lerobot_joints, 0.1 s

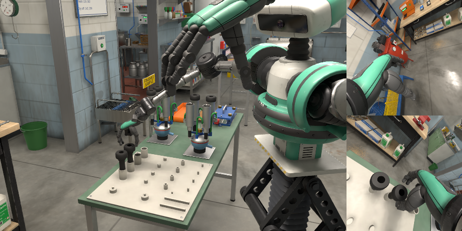R joints 85 63 -118 73 58 -33 64, 546 -492 150, -1 -1 -100, 89 -45 -1, 63, tips 15 7 124, 24 85 125, 6 85 125, -10 40 66, -21 39 60. L joints 16 113 20 89 111 -87 7, 382 458 669, 0 1 -100, -100 0 0, 96, tips 15 12 123, 21 -106 124, 4 -106 125, -13 -107 122, -28 -104 102. Torso joints 389. Base. Camera 486 902 780, -11 -94 -34, -99 11 -1
{"right_j1.pos": 85.4, "right_j2.pos": 63.1, "right_j3.pos": -118.1, "right_j4.pos": 73.4, "right_j5.pos": 57.9, "right_j6.pos": -33.5, "right_j7.pos": 64.4, "right_grip.pos": 65, "right_thumb_x.pos": 15.0, "right_thumb_y.pos": 7.4, "right_thumb_z.pos": 123.6, "right_index_x.pos": 23.9, "right_index_y.pos": 84.9, "right_index_z.pos": 125.1, "right_middle_x.pos": 5.9, "right_middle_y.pos": 85.4, "right_middle_z.pos": 125.0, "right_ring_x.pos": -9.8, "right_ring_y.pos": 40.2, "right_ring_z.pos": 66.2, "right_little_x.pos": -20.9, "right_little_y.pos": 39.1, "right_little_z.pos": 59.5, "left_j1.pos": 15.8, "left_j2.pos": 113.3, "left_j3.pos": 19.7, "left_j4.pos": 89.4, "left_j5.pos": 111.4, "left_j6.pos": -86.5, "left_j7.pos": 6.9, "left_grip.pos": 100, "left_thumb_x.pos": 15.0, "left_thumb_y.pos": 12.0, "left_thumb_z.pos": 123.1, "left_index_x.pos": 21.1, "left_index_y.pos": -105.7, "left_index_z.pos": 124.2, "left_middle_x.pos": 4.0, "left_middle_y.pos": -106.2, "left_middle_z.pos": 125.3, "left_ring_x.pos": -12.6, "left_ring_y.pos": -106.9, "left_ring_z.pos": 121.5, "left_little_x.pos": -28.2, "left_little_y.pos": -104.4, "left_little_z.pos": 102.2, "t1.pos": 389.1, "forward.pos": 0.0, "left.pos": 0.0, "turn_left.pos": 0.0}

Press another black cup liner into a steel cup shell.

{"right_j1.pos": 83.3, "right_j2.pos": 61.8, "right_j3.pos": -118.0, "right_j4.pos": 71.5, "right_j5.pos": 56.9, "right_j6.pos": -31.9, "right_j7.pos": 65.9, "right_grip.pos": 65, "right_thumb_x.pos": 14.9, "right_thumb_y.pos": 7.5, "right_thumb_z.pos": 123.6, "right_index_x.pos": 23.9, "right_index_y.pos": 84.7, "right_index_z.pos": 125.1, "right_middle_x.pos": 6.0, "right_middle_y.pos": 85.2, "right_middle_z.pos": 124.9, "right_ring_x.pos": -9.9, "right_ring_y.pos": 40.5, "right_ring_z.pos": 65.6, "right_little_x.pos": -21.5, "right_little_y.pos": 39.4, "right_little_z.pos": 59.5, "left_j1.pos": 15.9, "left_j2.pos": 113.3, "left_j3.pos": 19.7, "left_j4.pos": 89.4, "left_j5.pos": 111.3, "left_j6.pos": -86.6, "left_j7.pos": 6.9, "left_grip.pos": 100, "left_thumb_x.pos": 15.0, "left_thumb_y.pos": 12.0, "left_thumb_z.pos": 123.1, "left_index_x.pos": 21.1, "left_index_y.pos": -105.7, "left_index_z.pos": 124.2, "left_middle_x.pos": 4.0, "left_middle_y.pos": -106.2, "left_middle_z.pos": 125.3, "left_ring_x.pos": -12.6, "left_ring_y.pos": -106.9, "left_ring_z.pos": 121.5, "left_little_x.pos": -28.2, "left_little_y.pos": -104.4, "left_little_z.pos": 102.2, "t1.pos": 389.1, "forward.pos": 0.0, "left.pos": 0.0, "turn_left.pos": 0.0}
